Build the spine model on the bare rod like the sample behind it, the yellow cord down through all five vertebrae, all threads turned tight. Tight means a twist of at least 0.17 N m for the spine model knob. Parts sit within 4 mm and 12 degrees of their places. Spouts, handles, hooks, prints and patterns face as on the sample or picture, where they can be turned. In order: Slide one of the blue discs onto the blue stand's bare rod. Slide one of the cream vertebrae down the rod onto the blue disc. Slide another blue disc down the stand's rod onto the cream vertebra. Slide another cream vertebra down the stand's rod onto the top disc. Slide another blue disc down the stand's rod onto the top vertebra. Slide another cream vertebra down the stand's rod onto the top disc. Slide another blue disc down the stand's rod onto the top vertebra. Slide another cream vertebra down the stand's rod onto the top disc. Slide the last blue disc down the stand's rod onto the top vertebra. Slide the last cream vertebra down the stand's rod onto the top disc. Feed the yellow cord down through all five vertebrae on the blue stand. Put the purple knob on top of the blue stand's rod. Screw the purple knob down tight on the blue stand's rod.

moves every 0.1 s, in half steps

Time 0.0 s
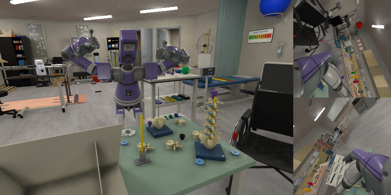C516 R418496484559519422420526446096t515488623i521606624m504606625r487607622e349500572 L550506498494492401407465508096t515512623i521394624m504394625r487393622e579510598

hold
hold
L499506498503502503500
L496512495504504507500
L492520494506508513500
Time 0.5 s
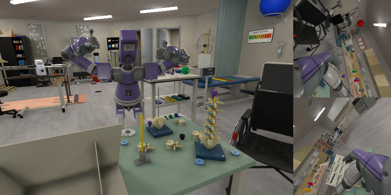C516 R418496484559519422420526446096t515488623i521606624m504606625r487607622e349500572 L549507497493493401408462510096t515512623i521394624m504394625r487393622e579511598

L488528492508510519500
L484534490511514525500
L477542488513518531500e505514503
L470544489514520538500
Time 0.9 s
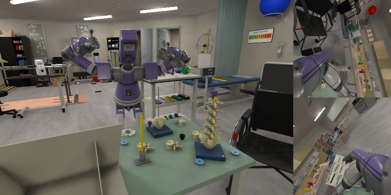C516 R418496484559519422420526446096t515488623i521606624m504606625r487607622e349500572 L544515495483499402419443515096t515512623i521394624m504394625r487393622e580514598

L462546493515522545500
L454544495516524550500
L446540499515526558500e510528502
L438530501515528564500e510528502
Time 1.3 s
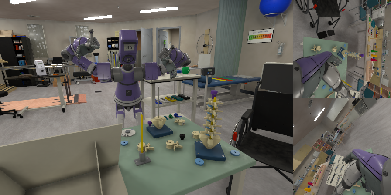C516 R418496484559519422420526446096t515488623i521606624m504606625r487607622e349500572 L534524495466499406450415519096t515512623i521394624m504394625r487393622e582519598

L431518506513530571500e511536501
L430504510514528578500e513542497
L432486513512526585500e512542498
L438468513510526592500e510544499
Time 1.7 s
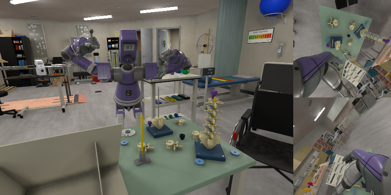C516 R418496484559519422420526446096t515488623i521606624m504606625r487607622e349500572 L519523497453483413508401515096t515512623i521394624m504394625r487393622e585526597

L449446514508524599500
L468430512509520603500
L489418509510516607500
L515408503509510613500
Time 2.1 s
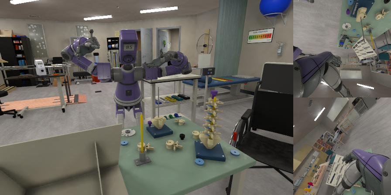C516 R418496484559519422420526446096t515488623i521606624m504606625r487607622e349500572 L514507499466457416575434504096t515512623i521394624m504394625r487393622e586536597

L546408495511506614500
L573420487515504616500
L601436480519500621500
L622458470523496620500
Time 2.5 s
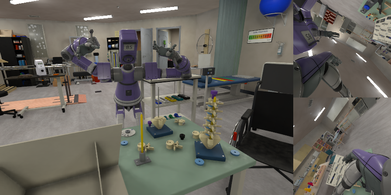C516 R418496484559519422420526446096t515488623i521606624m504606625r487607622e349500572 L532491496506455411599512500096t515512623i521394624m504394625r487393622e587546596

L635488464527492619500e496558493
L637522460532492615500e495556494
L631558457538492612500e492556491
L618586457542492608500e492554494
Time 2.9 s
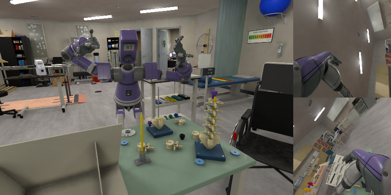C516 R418496484559519422420526446096t515488623i521606624m504606625r487607622e349500572 L560499487532496405559579517096t515512623i521394624m504394625r487393622e586557595

L600612460548494603500e489550491
L576628466552496598500e490544495
L552630474551500591500e491536492
L528620484549504582500e493526495
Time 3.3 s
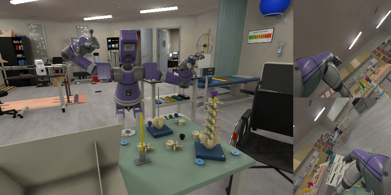C516 R418496484559519422420526446096t515488623i521606624m504606625r487607622e349500572 L574527481518548414499587549096t515512623i521394624m504394625r487393622e584567593

L513606491547508573500e495516494
L502588499541510567500e497506497
L493572504536510561500e499502498
L487564506535510557500e500500497
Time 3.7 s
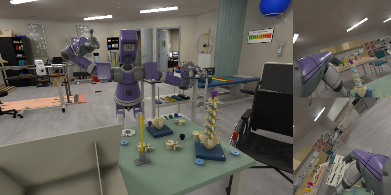C516 R418496484559519422420526446096t515488623i521606624m504606625r487607622e349500572 L573545481483571432467561572096t515512623i521394624m504394625r487393622e583569593

L481568508538512554500e499504493
L472584508543514550500e496516483
L463596503545514540500e491528474
L459594498540514526500e487530466
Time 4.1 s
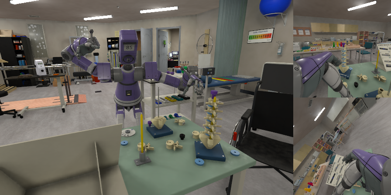C516 R418496484559519422420526446096t515488623i521606624m504606625r487607622e349500572 L565564483453578458461524589096t515512623i521394624m504394625r487393622e582573589

L461580497533514514500e487528466
L463564497525512505500e488524468
L466550497521510503500e489518472
L470540499517510501500e491514477
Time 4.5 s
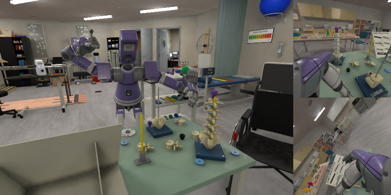C516 R418496484559519422420526446096t515488623i521606624m504606625r487607622e349500572 L557577483446581477468505595096t515512623i521394624m504394625r487393622e579578583

L477530498513508500500e493510482
L486520499508506501500e495508488
L492510499
hold
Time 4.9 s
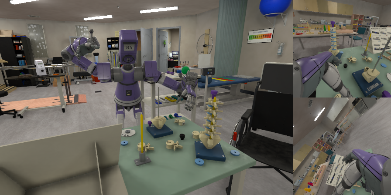C516 R418496484559519422420526446096t515488623i521606624m504606625r487607622e349500572 L554580484445582483471500596096t515512623i521394624m504394625r487393622e578579580

hold
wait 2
R503504500503498495500
R507508502505494488500
R510512502510492481500e493510501
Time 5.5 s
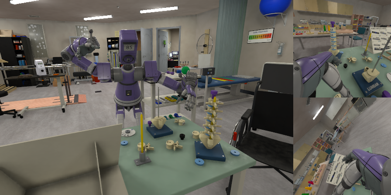C516 R419496484561518423422530445096t515488623i521606624m504606625r487607622e349501572 L554580484445582483471500596096t515512623i521394624m504394625r487393622e578579580

R515514505514490473500e493510504
R521514509517486464500e490516501
R525514510521482456500e486524499
R529510512524480448500e485528497
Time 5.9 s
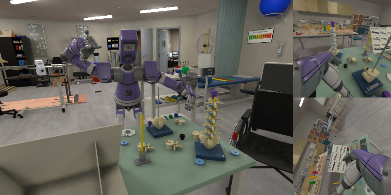C516 R423499486572510431438554443096t515488623i521606624m504606625r487607622e347504572 L554580484445582483471500596096t515512623i521394624m504394625r487393622e578579580

R534504518526478441500e483530496
R537494521529476433500e482534494
R536482524533476425500e481538490
R532466525535476418500e481542487
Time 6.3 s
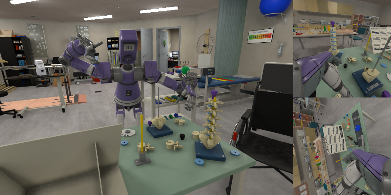C516 R431497490581485444482586452096t515488623i521606624m504606625r487607622e343511571 L554580484445582483471500596096t515512623i521394624m504394625r487393622e578579580

R525452526537474411500e481546487
R512438524540474403500e481552484
R496426517544474397500e483554480
R478418505550474395500e486550478
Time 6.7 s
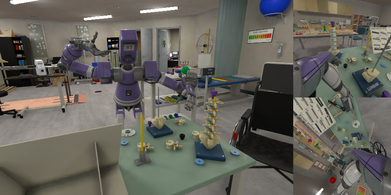C516 R433483495567448448550584481096t515488623i521606624m504606625r487607622e339521568 L554580484445582483471500596096t515512623i521394624m504394625r487393622e578579580

R459416492554474391500e488552473
R442424478557476391500e490556469
R425436461563476389500e493556467
R414456445566476389500
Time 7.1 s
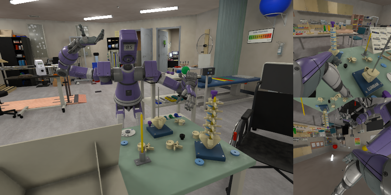C516 R420467491528434430596522518096t515488623i521606624m504606625r487607622e337531562 L554580484445582483471500596096t515512623i521394624m504394625r487393622e578579580

R412480431571476392500
R418508420573476398500e504548462
R428534409580476400500e506546458
R446562406583476409500e509544455
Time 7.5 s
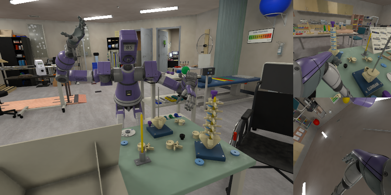C516 R402468473504469405576440523096t515488623i521606624m504606625r487607622e338541555 L554580484445582483471500596096t515512623i521394624m504394625r487393622e578580580

R469582411585474417500e512542456
R494600419587474423500
R515610432586474432500
R533622443587476442500
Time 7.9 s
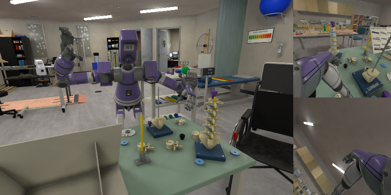C516 R400490456521525406529406481096t515488623i521606624m504606625r487607622e341549546 L554580483445582483471500596096t515512623i521394624m504394625r487393622e578579580

R544638452590478452500e520528459
R554654465595480461500e523530456
R559658483593480471500
R564650504588480480500
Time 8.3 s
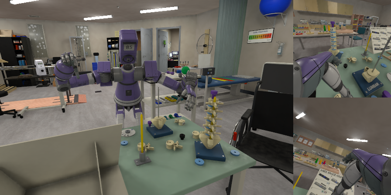C516 R412523450547567443510432428096t515488623i521606624m504606625r487607622e345554537 L554580484445582483471500596096t515512623i521394624m504394625r487393622e578579580

R561632522580480489500
R554612533571482494500
R543598535564482498500
R529582531552482500500e517506477
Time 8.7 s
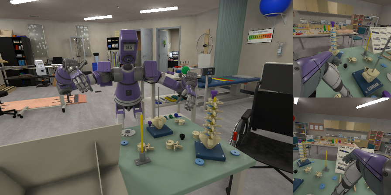C516 R424548458557582492519477405096t515488623i521606624m504606625r487607622e350559530 L554580484445582483471500596096t515512623i521394624m504394625r487393622e578579580

R515564521539484503500
R505550512528488502500
R500534506517492501500
R497520503508496501500
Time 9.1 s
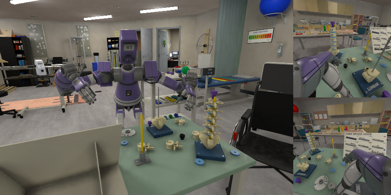C516 R426559462555582515528498404096t515488623i521606624m504606625r487607622e352560528 L554580484445582483471500596096t515512623i521394624m504394625r487393622e578579580

hold
hold
hold
B502502501
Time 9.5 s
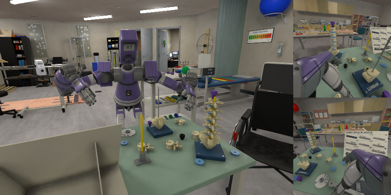C516 R426560462555582516529500404096t515488623i521606624m504606625r487607622e352560528 L554580484445582483471500596096t515512623i521394624m504394625r487393622e578579580

B506506505
B513512510
B520519514
B525525518
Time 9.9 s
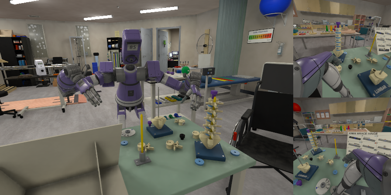C516 R436560456555582518532499405096t515488623i521606624m504606625r487607622e359560522 L564580482446582481468500595096t515512623i521394624m504394625r487393622e584579579

B530530522
B533534525
B535536527
B537538528
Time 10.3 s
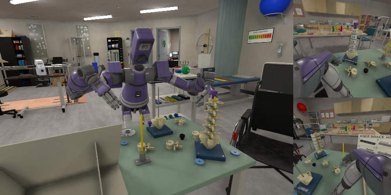C516 R464560444553582522539500408096t515488623i521606624m504606625r487607622e381560505 L590580479447582478461500592096t515512623i521394624m504394625r487393622e601579577

B538538528
B537536527
B534533525
B530530523
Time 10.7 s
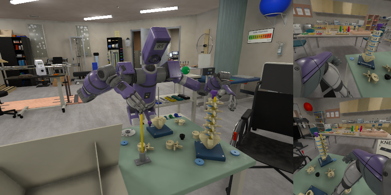C516 R494560432551582526546500411096t515488623i521606624m504606625r487607622e407560486 L617580477449582474454500589096t515512623i521394624m504394625r487393622e620579576

B525526520
B521521516
B515515511
B509508506
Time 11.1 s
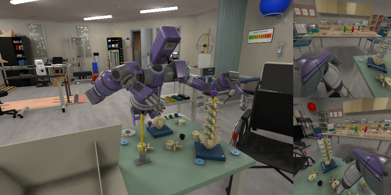C516 R511560427550582528549500413096t515488623i521606624m504606625r487607622e423560477 L631581477450582472451500587096t515512623i521394624m504394625r487393622e632579577

hold
hold
hold
hold
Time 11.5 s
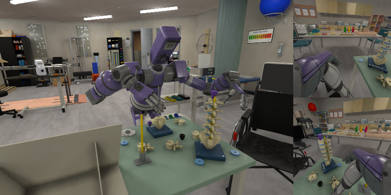C516 R510560428550582528549500413096t515488623i521606624m504606625r487607622e424560476 L631580477450582471451500587096t515512623i521394624m504394625r487393622e633579577

hold
Lm500501500
Li498500500m500512501r500507501
Li496500500m500543488r500533498
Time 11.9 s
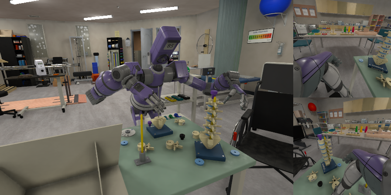C516 R510560427550582528549500413096t515488623i521606624m504606625r487607622e424560476 L631580477450582471451500587096t515512623i520394624m504402626r487398622e633579577

Li495500500m501558464r502561474
Lm502543455r502554453
Li498500500m502519466r504528451
Lm501504486r501507474
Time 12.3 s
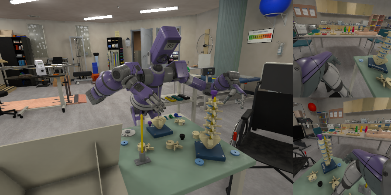C516 R510560427550582528549500413096t515488623i521606624m504606625r487607622e424560476 L631580477450582471451500587071t515512623i516395624m506456580r490459573e633579577

Lm500502493
Lm500500495r500500495
L499492498t500495501i500505501
L498476494t500490502i500510502
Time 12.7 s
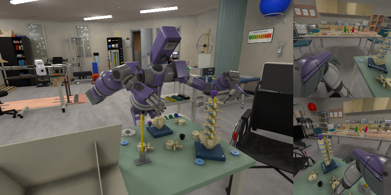C516 R511560427550582528549500413096t515488623i521606624m504606625r487607622e424560476 L631579477450582471451500587067t515509624i515398625m506456574r490460567e633579576

L493468480t500488501i500512501
L487472454t500489499i500513495
L477488427502500499500t500490494i500511491
L472508408t500489488i500511484
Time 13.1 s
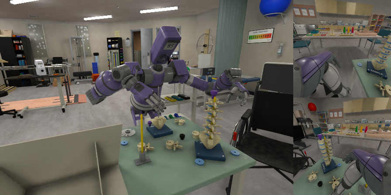C516 R511560427550582528549500413096t515488623i521606624m504606625r487607622e424560476 L628575466450582472451500587043t515494621i516416618m506456574r490460566e634577566

L468524401500500497500t500489484i500509487
L469532403t500495491i500504493
L467538402500500497500t500495493i500502497
L468542404t500496499i500503500r500500499
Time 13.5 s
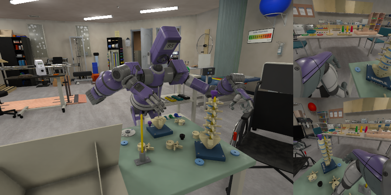C516 R511560427550582528549500413096t515488623i521606624m504606625r487607622e424560476 L621582446451583473451500587030t516484608i516423608m506456574r490460566e629580547

L468546407t500500499i500500499r501500500
L468548407500498497500t500499499i500503499
L466552408i500499499
L464556412
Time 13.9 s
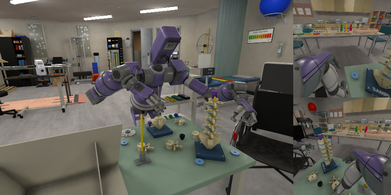C516 R510560427550582528549500413096t515488623i521606624m504606625r487607622e424560476 L614592427452584474451499587027t516483607i516424607m506456574r491460566e621581532

L464562418r499500500
L463566429500500497500
L466562445
L474552467
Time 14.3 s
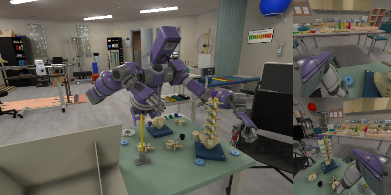C516 R510560427550582528549500413096t515488623i521606624m504606625r487607622e424560476 L607604413453585475452499588028t516483607i516423607m506456574r490460566e611581520

L486536483499498498500
L492520494
hold
hold
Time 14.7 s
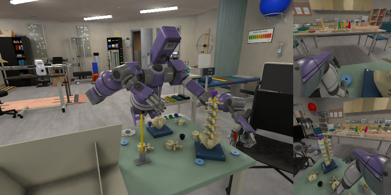C516 R510560427550582528549500413096t515488623i521606624m504606625r487607622e424560476 L605607412454585474451500587028t516483607i516423607m506456574r490460566e608582519

hold
hold
L489514493
L478528487
L474540485
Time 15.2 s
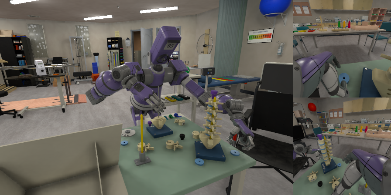C516 R510560427550582528549500413096t515488623i521606624m504606625r487607622e424560476 L603611410454585474451500587028t516483607i516423607m506456574r490460566e606583518

L480540488
L489538493
L496530498
L500518500
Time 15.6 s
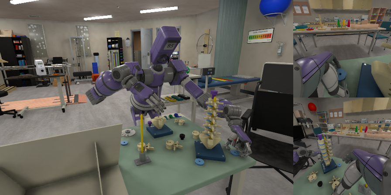C516 R510560427550582528549500413096t515488623i521606624m504606625r487607622e424560476 L600618409454585474451500587028t516483607i516423607m506456574r490460566e603585517

L500508500
hold
hold
Lm500500501
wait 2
L500504500t500501500
L500506500
Lm500500501
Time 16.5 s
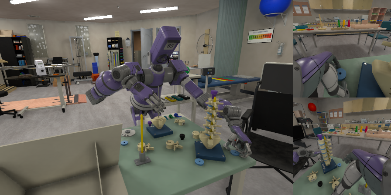C516 R510560428550582528549500413096t515488623i521606624m504606625r487607622e424560476 L600619409454585474451500587028t516483607i516423607m506456574r490460566e603586517

hold
hold
Lt501495500i501505501
Lt501489500i501511501
Lt501489500i501512501
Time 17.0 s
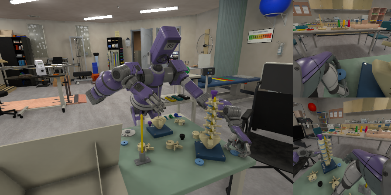C516 R510560428550582528549500413096t515488623i521606624m504606625r487607622e424560476 L600619409454585474451501587019t517477607i517429608m506457574r490460566e603586517

Li500499500m500500501
Lt499502499i500502498m500500499
Lt500500498i501504497m500500497r500500497
Li501507498m500500497
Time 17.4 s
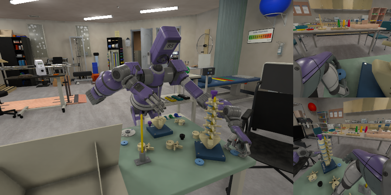C516 R510560427550582528549500413096t515488623i521606624m504606625r487607622e424560476 L600619409454585474451500587020t517478606i517429607m506457572r490460564e603586517

Lt500497499i501506499m500500497r500500497
Lm500500497r500500497
Lm500500497
Lm500500497r500500497
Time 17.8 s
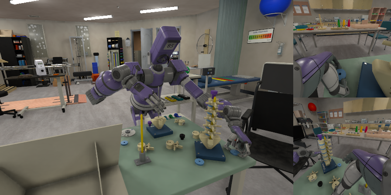C516 R510560428550582528549500413096t515488623i521606624m504606625r487607622e424560476 L600619409454585474451500587019t518478606i517430607m506456568r490459561e603586517

L500492500t499497499m500500497r500499497
L500476500
L500450506500506500500t499497499i501505498m500500497r500499497
L500430518500516500500t499498500i500504499m500499498r500499498
